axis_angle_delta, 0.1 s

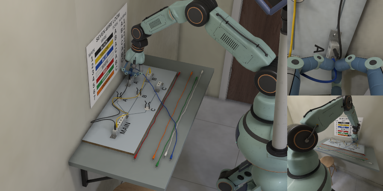R 624 -170 55, 21 1 -98, 95 -25 20, 3, tips 0 -10 132, 7 4 131, -7 7 133. Base. Camera -9 1444 1254, 26 -75 -61, -94 -34 2

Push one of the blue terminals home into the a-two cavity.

position: 0.1 0.0 -0.6; rotation: 0.65 0.76 -0.01 0.2; gripper: 0.0; thumb: 0.0 0.9 -0.5; index: -1.0 -0.6 -0.8; middle: 1.2 -1.0 -1.1
